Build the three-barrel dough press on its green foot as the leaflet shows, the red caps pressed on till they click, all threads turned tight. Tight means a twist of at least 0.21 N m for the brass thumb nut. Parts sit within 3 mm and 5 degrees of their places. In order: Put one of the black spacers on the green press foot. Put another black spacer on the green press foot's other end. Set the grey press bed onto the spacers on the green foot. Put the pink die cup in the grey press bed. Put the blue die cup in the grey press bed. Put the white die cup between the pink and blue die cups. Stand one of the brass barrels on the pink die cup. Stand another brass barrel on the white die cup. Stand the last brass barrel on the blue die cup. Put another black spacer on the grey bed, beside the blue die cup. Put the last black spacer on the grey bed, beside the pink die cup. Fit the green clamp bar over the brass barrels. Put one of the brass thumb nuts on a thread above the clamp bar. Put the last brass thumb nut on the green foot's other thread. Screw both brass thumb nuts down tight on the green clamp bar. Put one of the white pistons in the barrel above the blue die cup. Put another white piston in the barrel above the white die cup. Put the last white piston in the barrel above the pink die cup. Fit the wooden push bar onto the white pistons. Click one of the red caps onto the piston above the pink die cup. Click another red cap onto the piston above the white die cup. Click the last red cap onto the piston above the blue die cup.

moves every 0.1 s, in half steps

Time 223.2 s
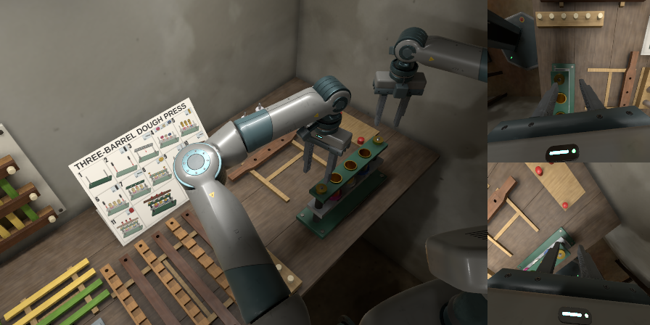C548 R599698460500600500599500484046e668639410 L538700412496600494420500560054e467648374

R574466595500546500500 L472492560488424507500e532472507
R567470582502542499500 L472496560488422507500e533488511
R547478560502530499500 L472500560487422506500e536486512
R525488533502518499500 L473502562485422504500e540480511
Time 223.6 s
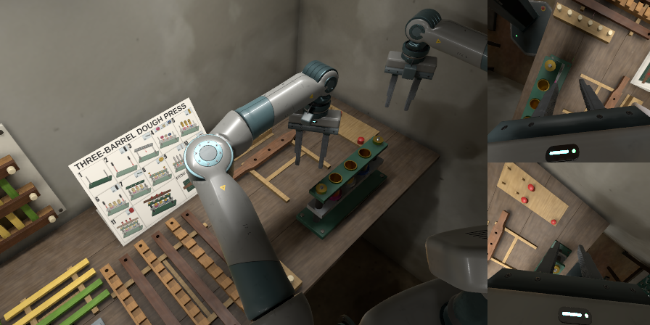C548 R609694473499600499593500463046e666639410 L533700422497599484402500520054e472644375

L473502562486422502500
R501496502 L476500562487422500500
L476500562489422499500
L479502562487422497500
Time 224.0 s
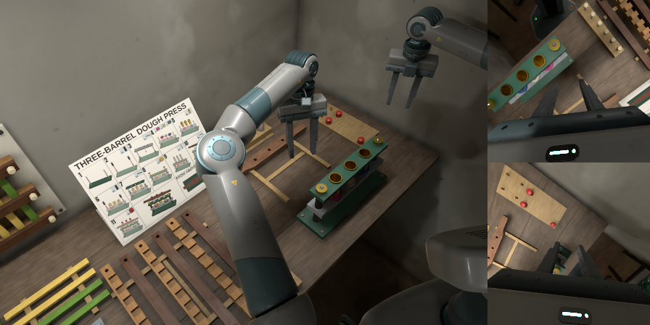C548 R610694474500600500592500461046e666639410 L530700432505597477403500477054e478643377

L479504562486422496500
L480504564486422493500
L482504565488422492500
L480502566489422491500
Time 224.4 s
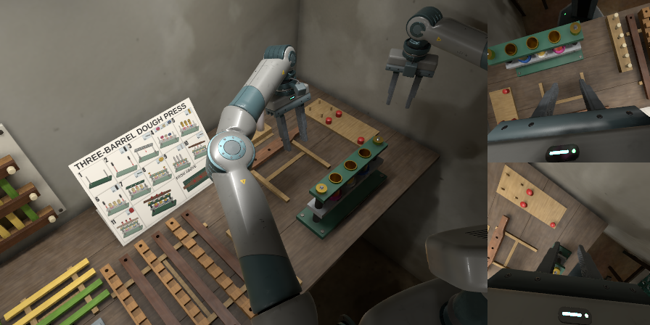C548 R610694474500600500592500461046e666638410 L527701443520595474421500438054e482647380

L480502566491422489500
L480502569491422489500
L480502569493422488500
L481502571494422487500
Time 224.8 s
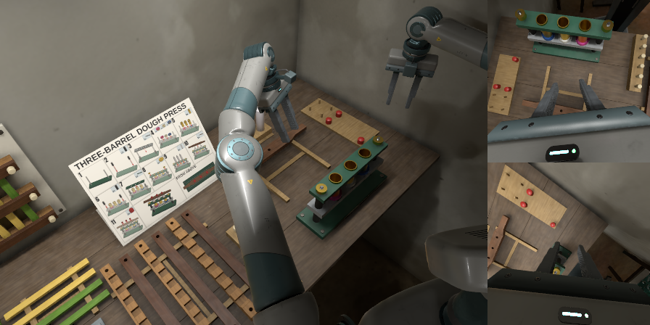C548 R610694474500600500592500461046e666638410 L524701455536592481455499411054e487652383

L479502572497422487500
L478500573498422486500
L478502573498422486500
L476502575500422484500
